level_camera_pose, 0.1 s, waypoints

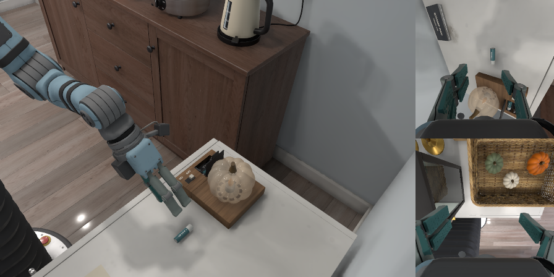R -402 422 -68, 0 100 0, -68 0 -74, 120. L -51 585 390, 49 84 -24, -60 52 61, 64. Camera 699, 4 72 69, 100 -5 0
R399606233500600500432500426120 L487646347549584476440552561064

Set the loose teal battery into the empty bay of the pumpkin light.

R400606233500600500432500426120 L492661345537590476435543562024
